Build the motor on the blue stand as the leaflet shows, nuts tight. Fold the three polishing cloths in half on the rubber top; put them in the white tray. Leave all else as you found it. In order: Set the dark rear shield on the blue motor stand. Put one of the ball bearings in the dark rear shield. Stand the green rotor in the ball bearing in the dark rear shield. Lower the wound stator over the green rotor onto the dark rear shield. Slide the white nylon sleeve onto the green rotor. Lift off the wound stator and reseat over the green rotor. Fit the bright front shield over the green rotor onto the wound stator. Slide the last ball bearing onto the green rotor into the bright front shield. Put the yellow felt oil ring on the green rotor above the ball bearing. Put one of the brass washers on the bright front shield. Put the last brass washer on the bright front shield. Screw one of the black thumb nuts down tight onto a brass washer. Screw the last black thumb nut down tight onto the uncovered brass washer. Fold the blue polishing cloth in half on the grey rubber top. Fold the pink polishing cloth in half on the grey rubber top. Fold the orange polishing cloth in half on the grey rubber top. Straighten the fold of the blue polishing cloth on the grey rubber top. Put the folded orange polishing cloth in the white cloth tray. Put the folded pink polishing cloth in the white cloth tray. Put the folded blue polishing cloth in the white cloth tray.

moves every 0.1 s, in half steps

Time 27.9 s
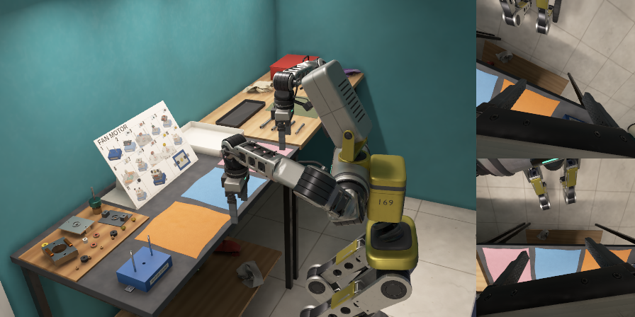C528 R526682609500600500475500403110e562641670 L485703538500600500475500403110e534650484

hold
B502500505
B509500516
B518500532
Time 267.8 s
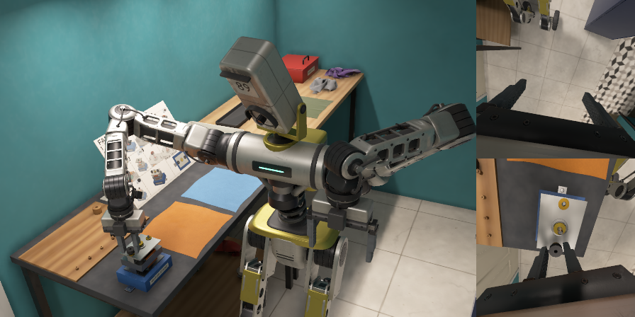C528 R405714511500600500600500492030e398641581 L540663438500600500589500454110e604610473

hold
hold
R500500500500500500492
hold
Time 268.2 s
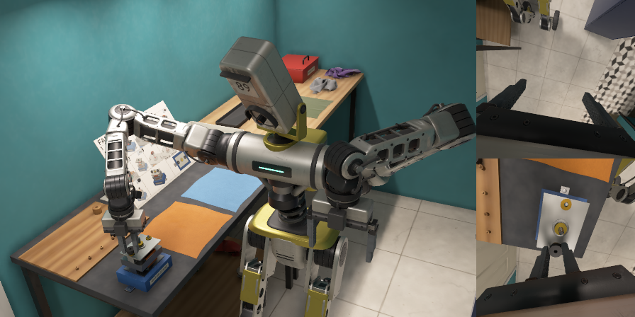C528 R405714511500600500600500494024e398641581 L540663438500600500589500454110e604610473

R500500500500502500492
hold
R500500500500504500500
R500500500500520500500
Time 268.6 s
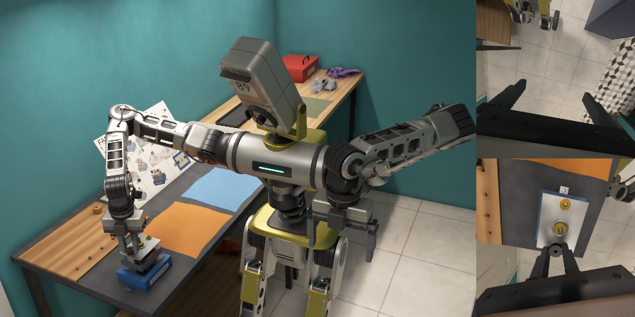C528 R405714511500600500600500491024e398641581 L540663438500600500589500454110e604610473

R500500500500544500500
R500500500500570500500
R500500500500590500500
R500500500500600500500e500500500
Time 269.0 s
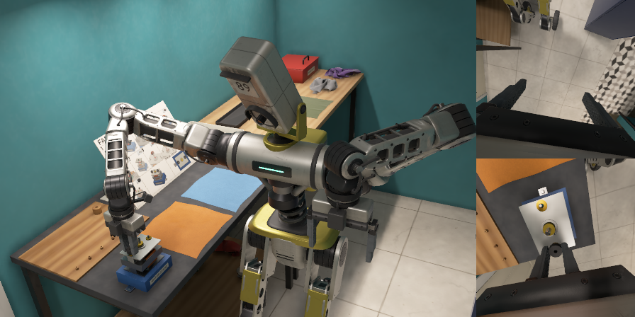C528 R406714511500600500585500447024e398639580 L540663438500600500589500454110e604610473

R500500500500602500500
R498500500500602500500
R498500500500602500500
R498500500500602500500
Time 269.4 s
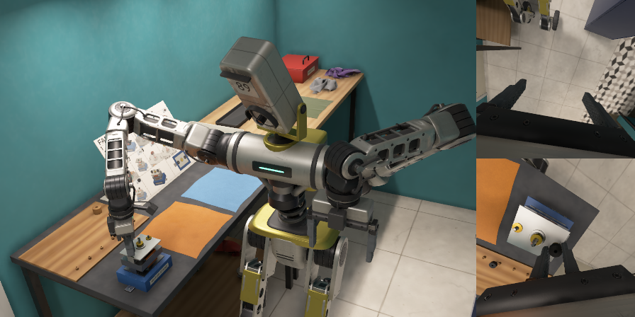C528 R406714511500600500514500401024e398638580 L540663438500600500589500454110e604610473

R498500500500602500500
R498500500498602500500
R498500500498602500500
R498500500500602500500e502496500
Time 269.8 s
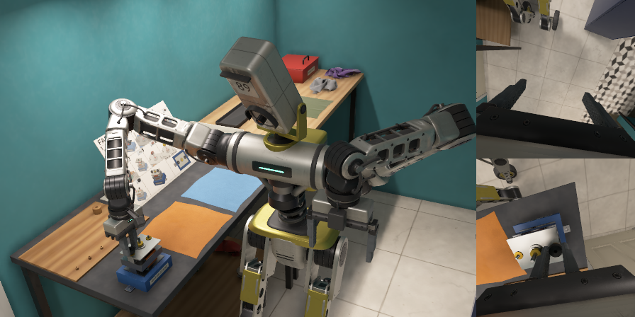C528 R406714511500600500442500419024e399636579 L540663438500600500589500454110e604610473

R498500500500602500500
R498500500500602500500
R498500500500602500500
R500500500500602500500
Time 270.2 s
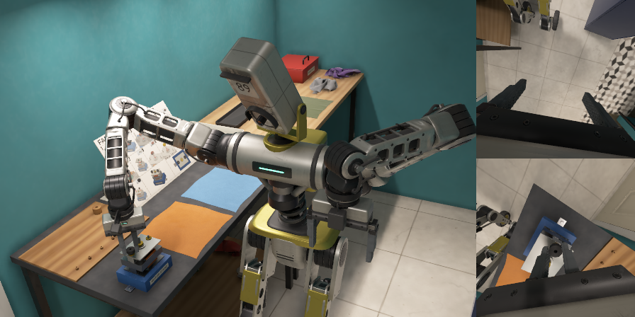C528 R406714511500600500404500473024e400634578 L540662438500600500589500454110e604610473

R500500500500602500500
R500500500500602500500e502490496
R500500500500602500500
R500500500500602500500
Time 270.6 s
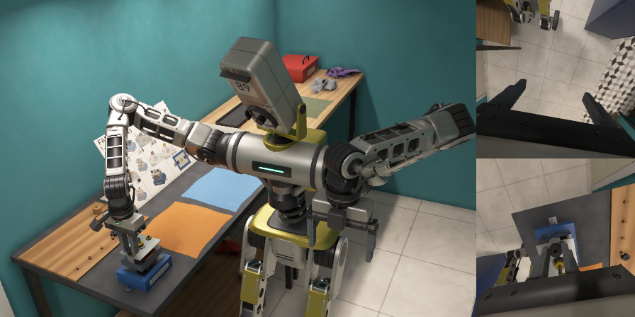C528 R405714511500600500417500556024e401631577 L540662438500600500589500454110e604610473

R500500500500602500500
R500500500500602500500
R500500500500602500500
R500500500500602500500
